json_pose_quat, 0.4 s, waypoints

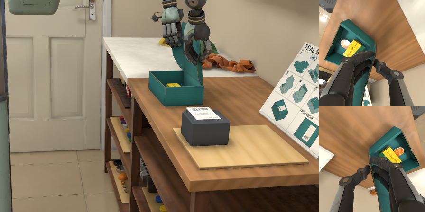R 614 -135 1065, 19 21 -96, -79 62 -2, 0, tips 0 -10 145, 23 4 145, 0 6 146, -23 9 147. L 615 137 1067, 19 -22 -96, 78 62 1, 0, tips 0 9 146, 23 -5 146, 0 -7 146, -23 -12 147. Base. Camera -8 -1859 1489, 26 91 -32, 97 -25 5
{"right": {"position": [0.614, -0.135, 1.065], "rotation": [0.133, -0.434, 0.889, 0.054], "gripper": 0.000, "thumb": [0.000, -0.010, 0.145], "index": [0.023, 0.004, 0.145], "middle": [0.000, 0.006, 0.146], "ring": [-0.023, 0.009, 0.147]}, "left": {"position": [0.615, 0.137, 1.067], "rotation": [0.134, 0.429, 0.891, -0.059], "gripper": 0.000, "thumb": [0.000, 0.009, 0.146], "index": [0.023, -0.005, 0.146], "middle": [0.000, -0.007, 0.146], "ring": [-0.023, -0.012, 0.147]}, "base": [0.000, 0.000, 0.000]}

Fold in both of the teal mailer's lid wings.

{"right": {"position": [0.599, -0.116, 1.063], "rotation": [0.175, -0.181, 0.964, 0.084], "thumb": [0.000, 0.003, 0.139], "index": [0.023, 0.002, 0.144], "middle": [0.000, 0.002, 0.144], "ring": [-0.023, 0.000, 0.144]}, "left": {"position": [0.598, 0.118, 1.062], "rotation": [0.173, 0.175, 0.965, -0.085], "gripper": 0.001, "thumb": [0.000, -0.006, 0.139], "index": [0.023, -0.002, 0.144], "middle": [0.000, 0.000, 0.144], "ring": [-0.023, -0.002, 0.144]}}
